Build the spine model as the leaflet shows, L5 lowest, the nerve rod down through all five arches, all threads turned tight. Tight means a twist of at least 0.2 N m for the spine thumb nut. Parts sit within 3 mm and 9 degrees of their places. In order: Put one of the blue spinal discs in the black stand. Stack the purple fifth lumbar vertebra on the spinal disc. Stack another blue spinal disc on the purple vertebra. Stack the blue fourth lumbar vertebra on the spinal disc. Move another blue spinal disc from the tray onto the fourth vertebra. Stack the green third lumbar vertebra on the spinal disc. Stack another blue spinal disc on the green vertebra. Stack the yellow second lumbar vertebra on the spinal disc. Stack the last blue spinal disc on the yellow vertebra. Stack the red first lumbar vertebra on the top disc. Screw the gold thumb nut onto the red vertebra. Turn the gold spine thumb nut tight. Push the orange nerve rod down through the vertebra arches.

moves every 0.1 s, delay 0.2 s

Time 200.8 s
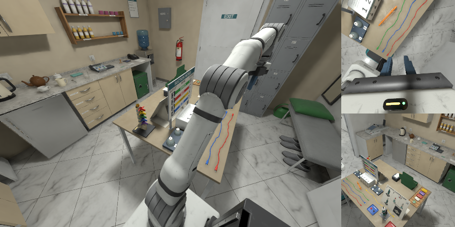C540 R598570383501600500597499524030e535534318 E448539

R504523519500461499500
R505524518500460499500
R504524518500460499500
R503524518500461499500
R502524518499461499500
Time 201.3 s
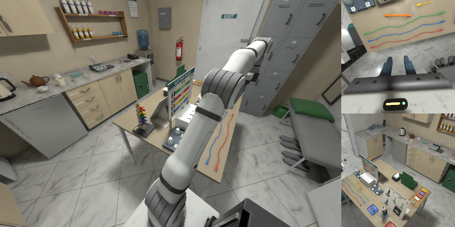C540 R600582393502600501559498580030e538538323 E448539

R503524518499460499500
R502524517499460499500
R502525517500461499500
R501525517500461499500
R500526517499460499500
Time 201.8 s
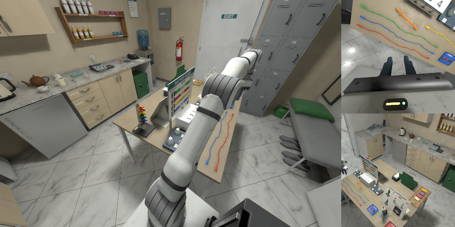C540 R601593401502600501501499600030e540543330 E448539

R500526517499460498500
R500526516499460498500
R499525515499461498500
R499526515499461499500
R498526516499461499500
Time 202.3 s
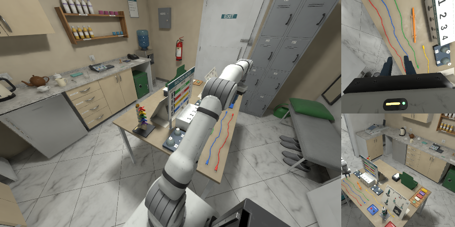C540 R602606409504600502437501578030e542549335 E448539

R498526515499460499500
R498526515499460498500
R498527514499460498500
R497527514499461498500
R496527514499461498500
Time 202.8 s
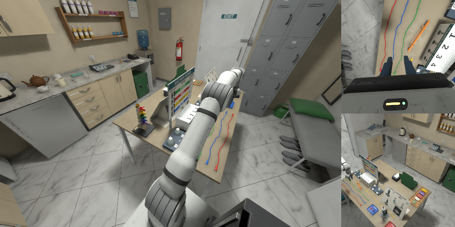C540 R601621418504600503401504513030e543555341 E448539

R496526514499461498500
R496527513499460498500
R496527512499460498500
R494527512498461498500
R494527512498461498500
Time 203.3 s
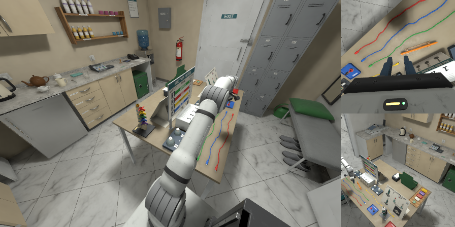C540 R599633424505600504412506453030e544561346 E448539

R494528512498460498500
R495528511499460498500
R494527511499461498500
R493527511499461498500
R492527510498461497500
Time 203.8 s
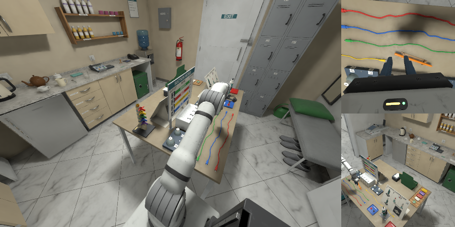C540 R596649431505600504470506405030e544568352 E448539

R493528510499460497500
R492528509499460498500
R492528509498461498500
R492527508498462497500
R493521506499470498500
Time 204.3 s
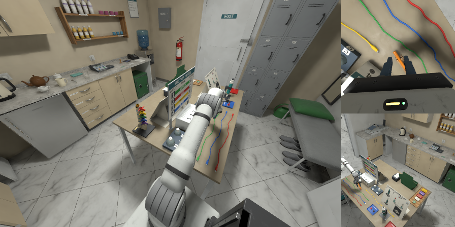C540 R593662435506600505531503405030e544575356 E448539

R496514504500479499500
R498506502500490499500
hold
R500500500500500500500
hold
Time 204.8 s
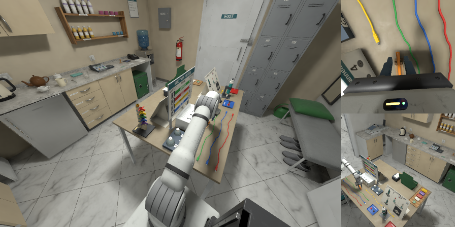C540 R590671438506600506570500429030e543580359 E448539

hold
R500506500
R499512500
R499519500
R500520500
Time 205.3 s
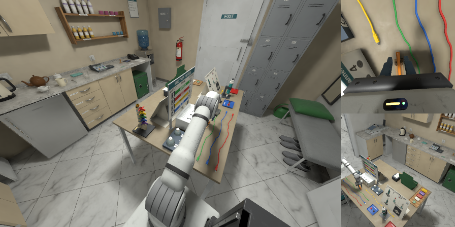C540 R590672438506600506570500429030e543580359 E448539

R500519500
R500516500
R500512500
R500510499
R500506500
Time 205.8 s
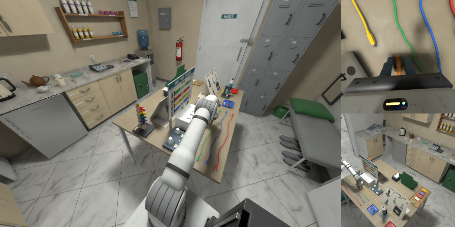C540 R590681438506600506570500429030e544585361 E448539

hold
hold
R500500500500500500470
hold
hold
hold
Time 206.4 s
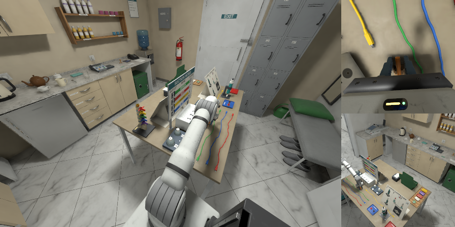C540 R590684438506600506570500429030e544587361 E448539

hold
hold
hold
hold
R500491500
R500479501500499500500
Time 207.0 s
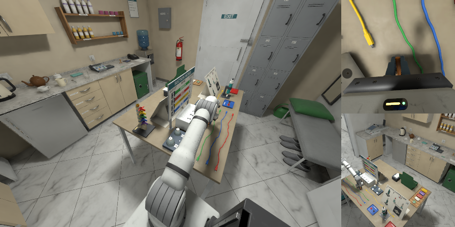C540 R590684438506600506570500429012e544587361 E448539

R500462501
R499451500
R498444499
R496445495500501499500
R488457484500502496500
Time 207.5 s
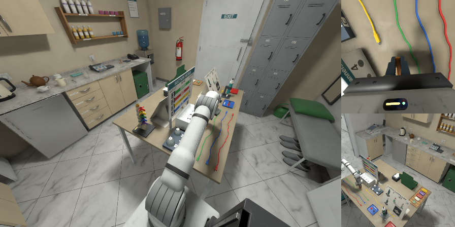C540 R590671438506600506571500429012e543580359 E448539

R479472472499502493500
R470489463499502492500
R466499461499502492500
R464496461499501493500
R464485462499500493500
